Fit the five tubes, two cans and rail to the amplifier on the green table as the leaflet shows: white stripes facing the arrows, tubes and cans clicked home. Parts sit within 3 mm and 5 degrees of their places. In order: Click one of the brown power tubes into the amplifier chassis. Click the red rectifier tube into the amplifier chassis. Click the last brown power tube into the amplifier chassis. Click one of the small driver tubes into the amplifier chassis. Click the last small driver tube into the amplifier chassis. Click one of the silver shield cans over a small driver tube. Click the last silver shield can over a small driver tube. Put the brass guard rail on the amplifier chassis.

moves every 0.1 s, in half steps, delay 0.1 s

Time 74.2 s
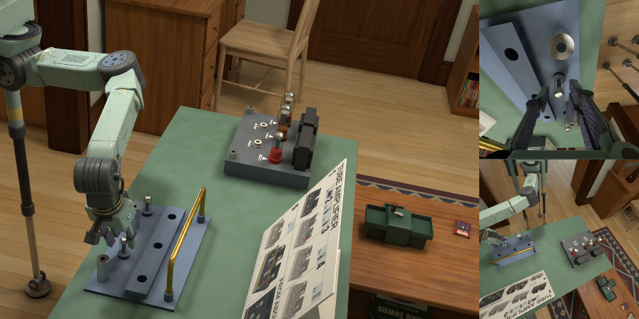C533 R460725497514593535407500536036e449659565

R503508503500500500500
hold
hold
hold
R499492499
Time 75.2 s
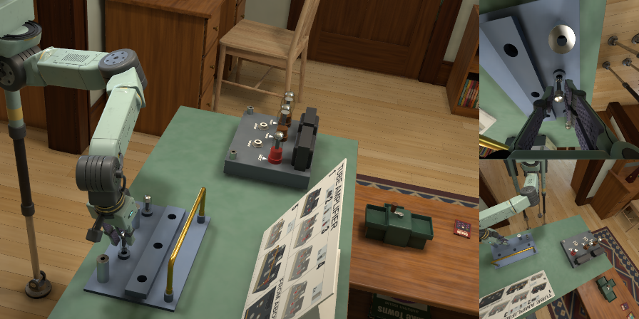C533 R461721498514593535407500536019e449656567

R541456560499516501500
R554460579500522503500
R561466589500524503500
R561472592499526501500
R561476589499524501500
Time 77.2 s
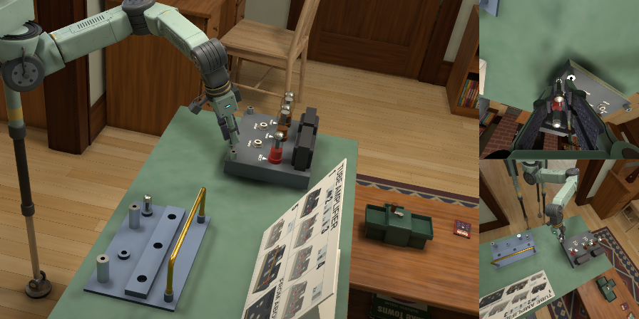C533 R521702587533594512467500594019e446653653

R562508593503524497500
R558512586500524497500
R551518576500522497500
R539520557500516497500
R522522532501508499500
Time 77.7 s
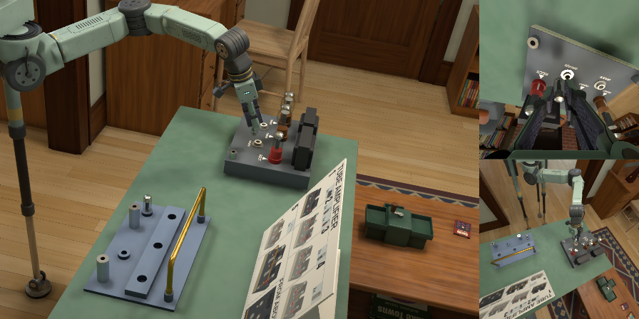C533 R535705609537593505488500599019e442659662

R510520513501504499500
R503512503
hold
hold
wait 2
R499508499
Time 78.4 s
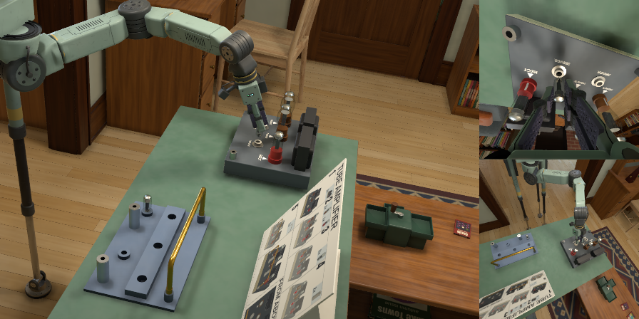C533 R537708611537593504490499600019e442660662

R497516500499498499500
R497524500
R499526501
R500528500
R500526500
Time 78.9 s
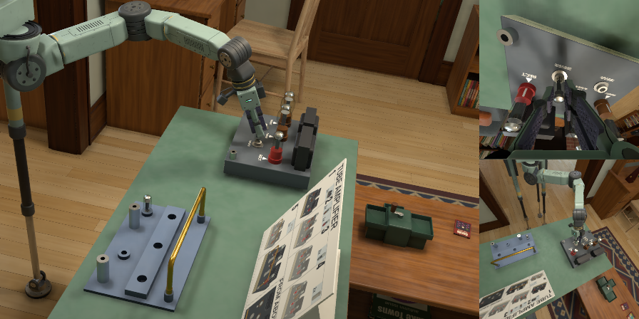C533 R537713612538592504489500599019e442663664

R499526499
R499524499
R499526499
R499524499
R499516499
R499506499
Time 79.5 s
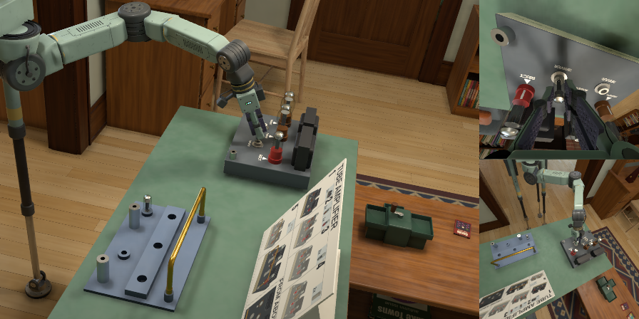C533 R537714612539592504489500599019e442663664

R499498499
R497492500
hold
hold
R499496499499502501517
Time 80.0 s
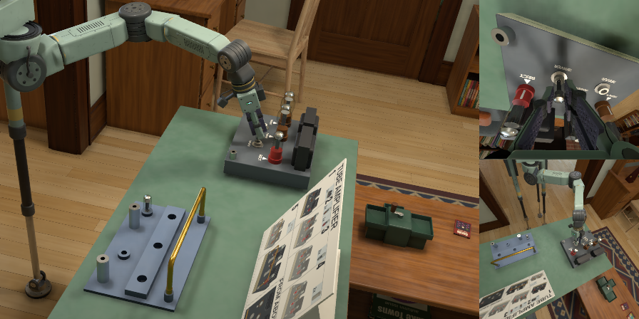C533 R537714612538592504489500599019e442663664

R501498499
hold
R501504501
R500502500
hold
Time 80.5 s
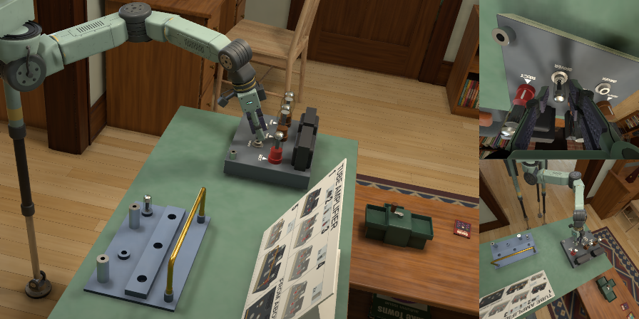C533 R537714611538593503490500600036e442663664

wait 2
R494486500
R486470500
R469454494500504500500
R451450484500510500500
R430460468499520499500e467486532
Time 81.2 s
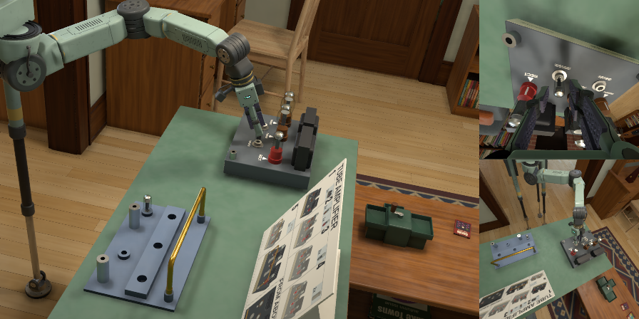C533 R533708611538592503492500600036e439659666

R414476457496530499500e461502543
R406496452494536497500
R408506447494538497500
R409514443494538497500
R413514442494538497500
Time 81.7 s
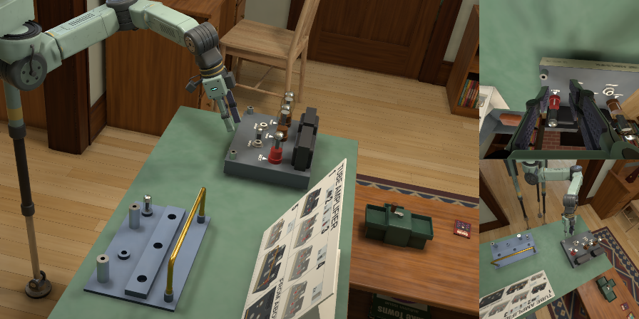C533 R511704599540591489519503598036e430661676

R416514439493538496500
R416514433494540494500
R419512431494538494500
R423512429494536494500
R426514427493538493500
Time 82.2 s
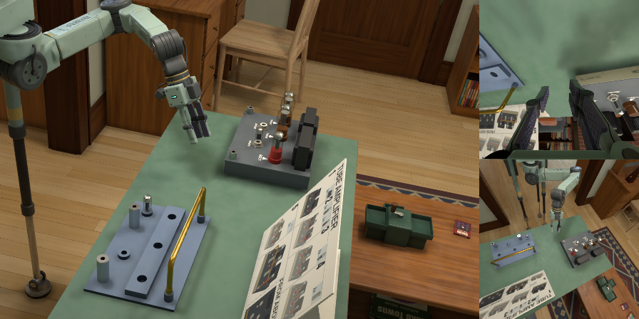C533 R490707583539588472550505586036e426666680

R432512424493538490500
R434512420493536490500
R435512418493536490500
R438512415493536490500
R441514415495534489500
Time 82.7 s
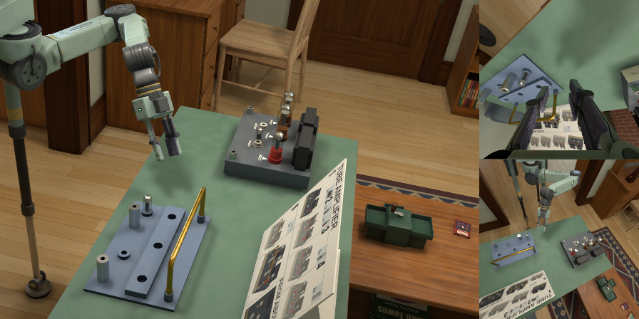C533 R473710563535583455576504565036e432672676

R452518421495530489500
R466520436494524491500e535528467
R482520456496514496500e526526475
R495518474e516514485
R502512490500502500500
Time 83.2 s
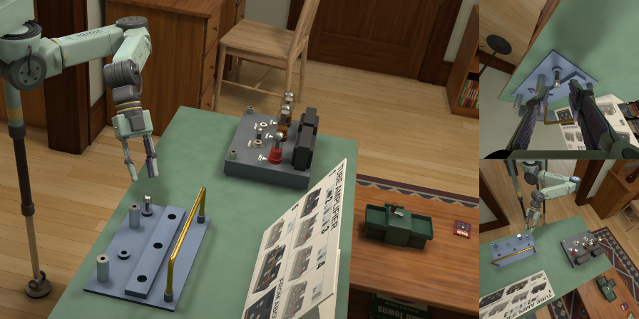C533 R463715546530578446588500548036e440676669

hold
R500500500
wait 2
R504512490
R510526482
R515540472
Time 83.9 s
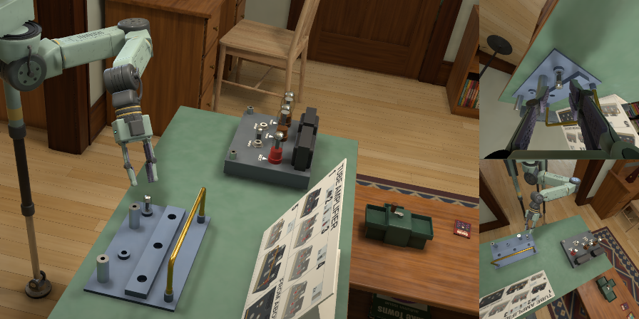C533 R464716545530578446588499548036e440676668

R518544469
R513536473
R510526482500500500464
R506514492
hold
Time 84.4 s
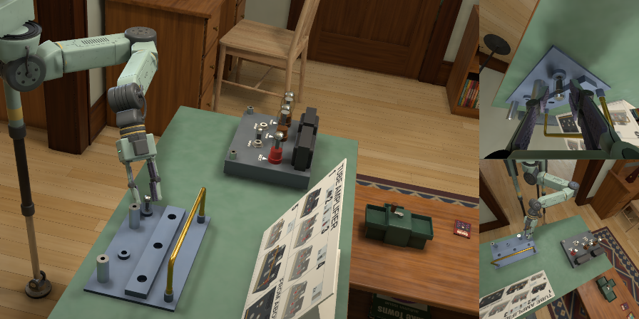C533 R468726538530579446588500548033e446681662

R501500499
hold
hold
hold
R500492500
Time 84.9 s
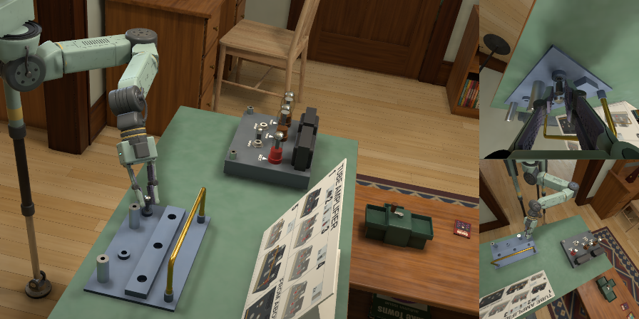C533 R468727538530579446588500548019e446681661

R500482500
R500470500
R501462504500498500500
R514454520500492500500
R530448540500486500500
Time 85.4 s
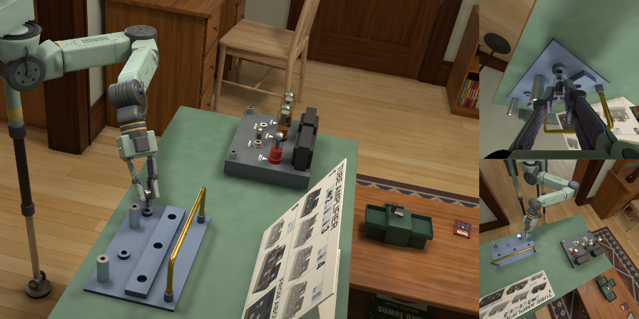C533 R468720538530578446587500549019e445676662

R550452563499478501500e467486540
R564462583499470501500
R569476592500468500500
R572482595501466499500
R572488595501466499500
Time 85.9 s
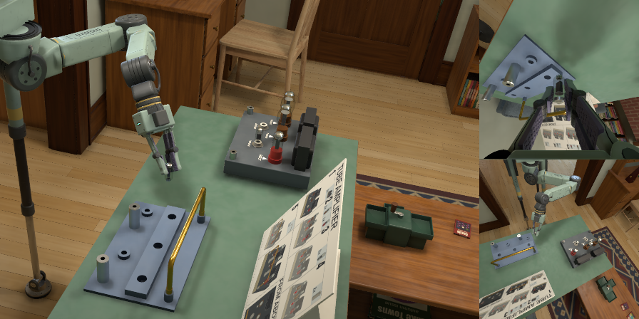C533 R482710557541578454574500567019e435673674

R573492596500464500500
R575492598500464500500
R572492597500464500500e471500522
R572494597501466499500
R570494596501466499500
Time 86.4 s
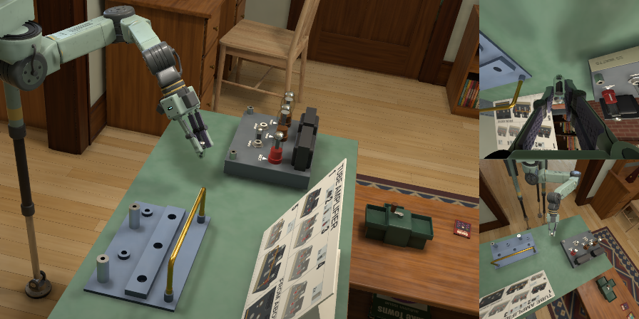C533 R501708582553578468550501587019e426673681

R573494596501464499500
R573492596500464500500
R572492597501464501500
R570492599501466501500
R570494596501466499500e503496497
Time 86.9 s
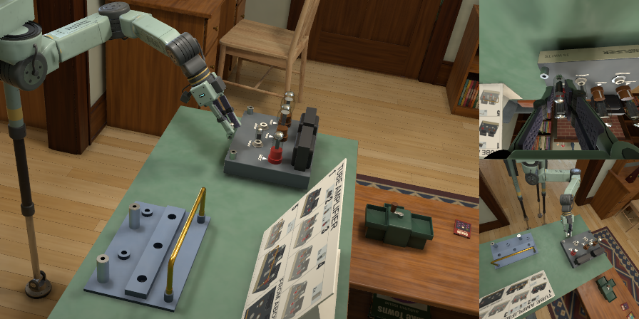C533 R519706606560579486522500598019e424670682

R572496597501464499500e510500493
R569498592501466499500
R568500590501466499500
R557506576501472499500
R543510556501478499500
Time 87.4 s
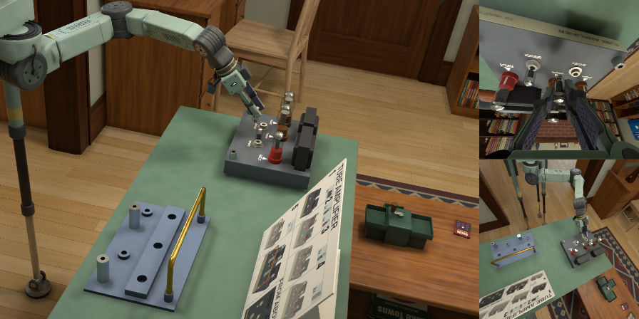C533 R537706631561579505492500600019e427669680

R525514534
R511516512499494499500
R503512503
R500506500500500500500
hold
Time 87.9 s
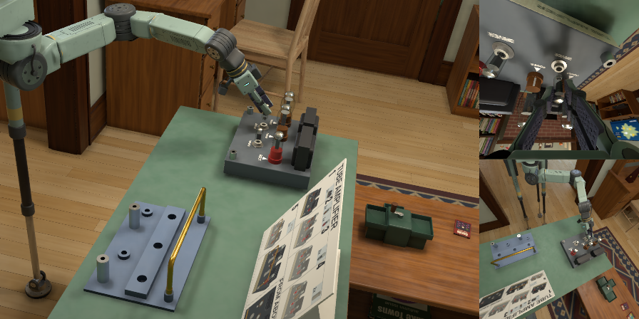C533 R542709637561579510483500599019e428670679

hold
hold
R500506497
R500514497501502501500
R499524499
R500526500
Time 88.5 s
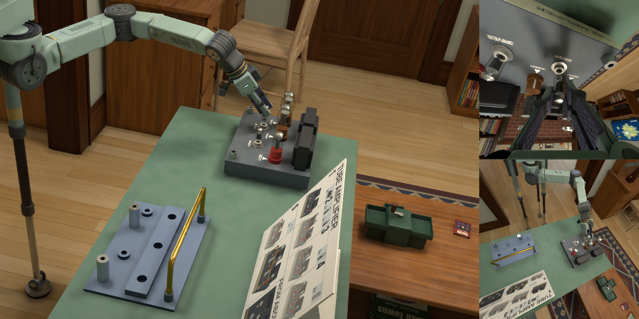C533 R542711637561579510485499599019e429671679

R500528500
R500528500
R500524500
R500528500
R500530500
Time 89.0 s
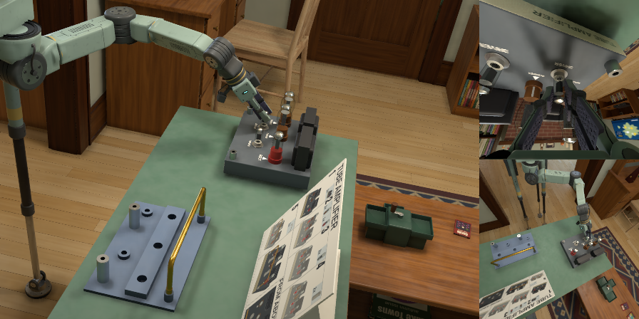C533 R542715637562578510485499599019e428673680

R499526499
R500518500
R499508499
R499500499
R499494499
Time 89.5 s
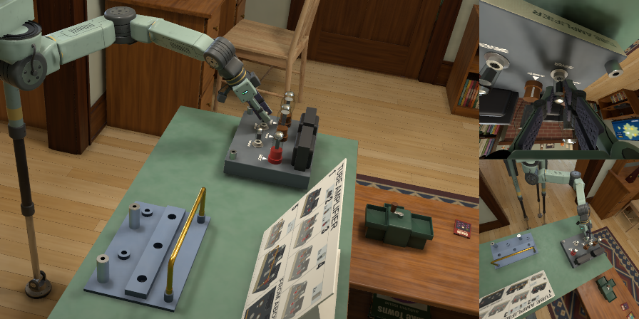C533 R542715637561578510485500599019e428673680

hold
hold
R499496499500500500517
R501498499
hold
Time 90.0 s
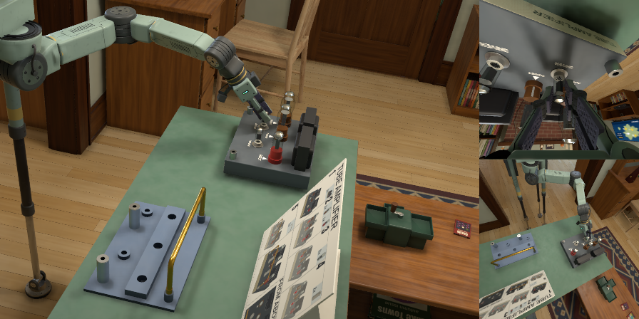C533 R542714637561578509485500599023e428673679

hold
hold
hold
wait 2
R490488498e497502503
R476474495
